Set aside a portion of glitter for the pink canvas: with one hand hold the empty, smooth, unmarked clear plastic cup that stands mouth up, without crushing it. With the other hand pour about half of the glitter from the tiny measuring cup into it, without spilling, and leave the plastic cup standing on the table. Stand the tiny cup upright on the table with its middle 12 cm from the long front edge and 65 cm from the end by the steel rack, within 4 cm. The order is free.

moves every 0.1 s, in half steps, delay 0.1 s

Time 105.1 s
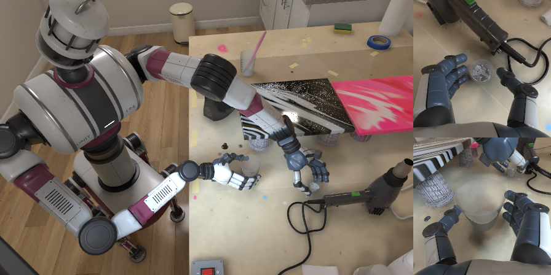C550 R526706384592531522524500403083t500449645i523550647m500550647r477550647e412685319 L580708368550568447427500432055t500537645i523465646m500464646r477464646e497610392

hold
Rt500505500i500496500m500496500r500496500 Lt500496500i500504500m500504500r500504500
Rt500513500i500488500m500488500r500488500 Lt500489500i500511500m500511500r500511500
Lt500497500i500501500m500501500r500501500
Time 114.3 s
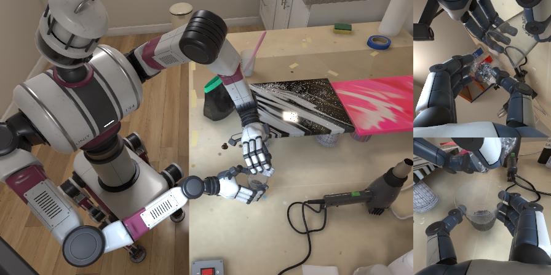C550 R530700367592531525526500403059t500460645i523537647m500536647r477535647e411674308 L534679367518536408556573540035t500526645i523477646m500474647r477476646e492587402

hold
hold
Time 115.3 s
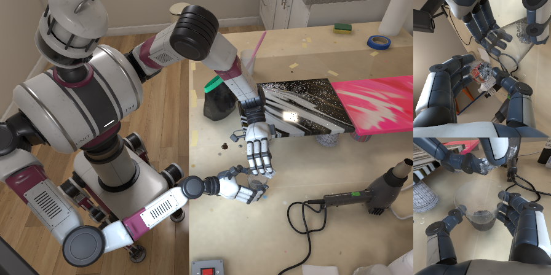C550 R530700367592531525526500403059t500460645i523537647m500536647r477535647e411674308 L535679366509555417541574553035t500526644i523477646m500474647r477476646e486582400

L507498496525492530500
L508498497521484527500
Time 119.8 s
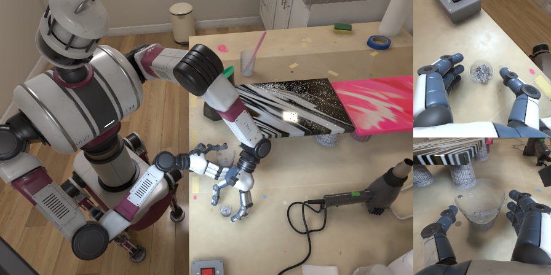C550 R505707396592531525527500404096t500442645i523557647m500556647r477557647e403692318 L503709348456568441420500560068t500544645i523457646m500458647r477448646e488601388

Lr500508501
hold
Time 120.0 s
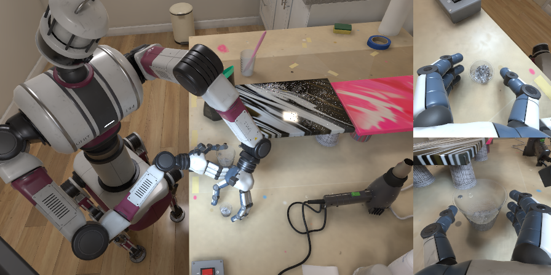C550 R505707396592531525527500404097t500442645i523557647m500556647r477557647e403692318 L503709348456568441420500560069t500544645i523457646m500458647r477451646e488601388

hold
Lr500502500
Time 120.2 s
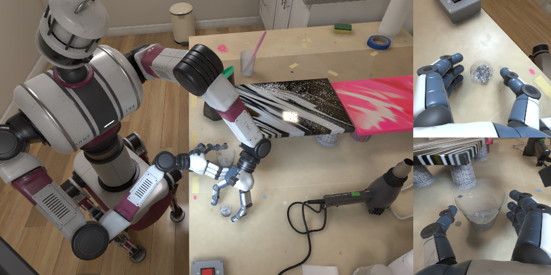C550 R505707396592531525527500404097t500442645i523557647m500556647r477557647e403692318 L503709348456568441420500560069t500544645i523457646m500458647r477456647e488601388

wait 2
R496498499500502500500 L502496499
R484494495500504500500 L503484501r500501500
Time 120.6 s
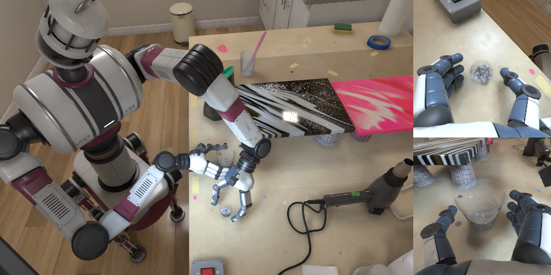C550 R504707396592531525527500404097t500442645i523557647m500556647r477557647e403692318 L503709348456568441420500560069t500544645i523457646m500458647r477456646e488601388

R467486490500508500500e479514494 L506468506
R448476484499512503500e474516492 L513452515
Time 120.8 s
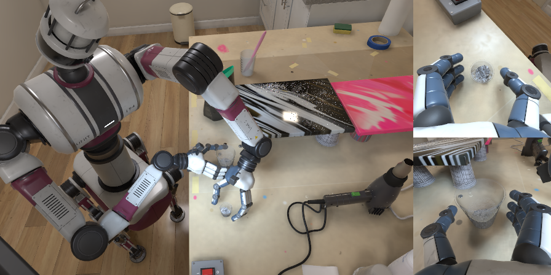C550 R501705395592531523524500403097t500442645i523557647m500556647r477557647e401693318 L504705348456568441420500560069t500544645i523457646m500458647r477457646e488598389

R440466478498516507500e478510490 L523444524502500499500
R442454473498522513500 L536440532
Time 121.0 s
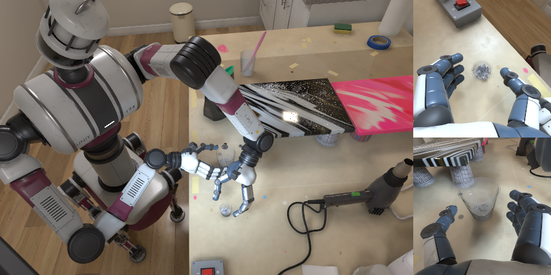C550 R495702393593533518519500402097t500442645i523557647m500556647r477557647e398695317 L506699351457569442420500560069t500544645i523457646m500458647r477457646e487594391

R450452470497524518500 L541446535
R463462477497520516500 L535458530
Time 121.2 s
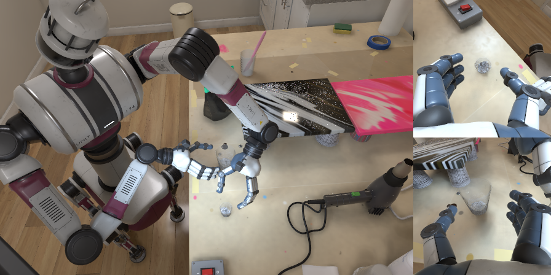C550 R490698391592537512512500401097t500442645i523557647m500556647r477557647e398694316 L509695354457569442420501560069t500544645i523457646m500458647r477457646e487592392

R477476482497514511500 L523474520
R491488491 L511488509
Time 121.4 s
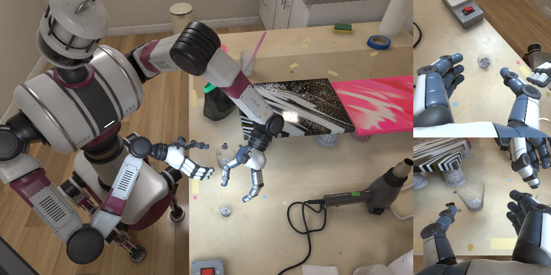C550 R486694388590543505505500400097t500442645i523557647m500556647r477557647e400693317 L513690357457569442420500560069t500544645i523457646m500458647r477457646e488589395

R497494499
L502500499
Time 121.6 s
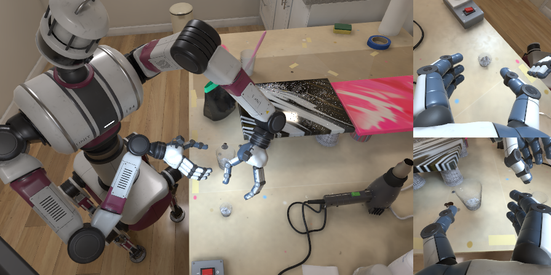C550 R486693387590544504504500400097t500442645i523557647m500556647r477557647e401693317 L514690357457569442420500560069t500544645i523457646m500458647r477457646e488589395

hold
hold
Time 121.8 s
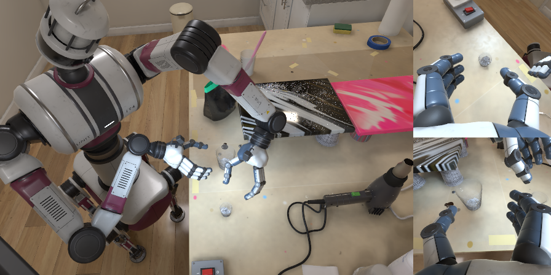C550 R486693387590544504504500400097t500442645i523557647m500556647r477557647e401693317 L514690357457569442420500560069t500544645i523457646m500458647r477457646e488589395

hold
hold
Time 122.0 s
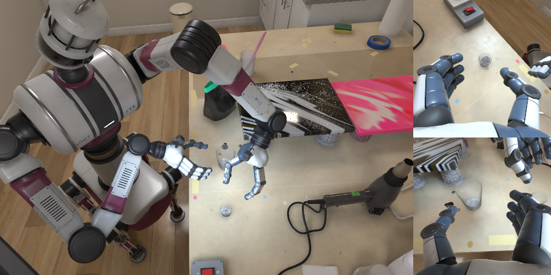C550 R486693387590544504504500400097t500442645i523557647m500556647r477557647e401693317 L514690357457569442420500560069t500544645i523457646m500458647r477457646e488589395

hold
hold
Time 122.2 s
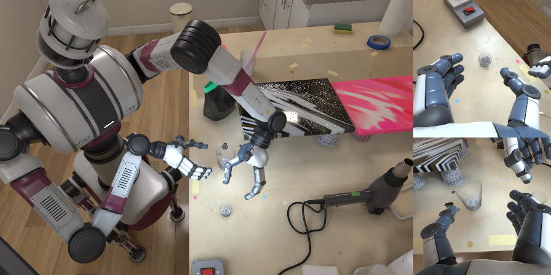C550 R486693387590544504504500400097t500442645i523557647m500556647r477557647e401693317 L514690357457569442420500560069t500544645i523457646m500458647r477457646e488589395

hold
hold
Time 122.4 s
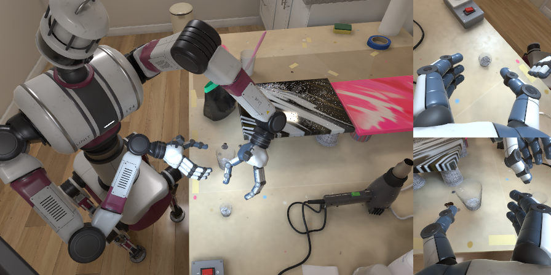C550 R486693387590544504504500400097t500442645i523557647m500556647r477557647e401693317 L514690357457569442420500560069t500544645i523457646m500458647r477457646e488589395

done
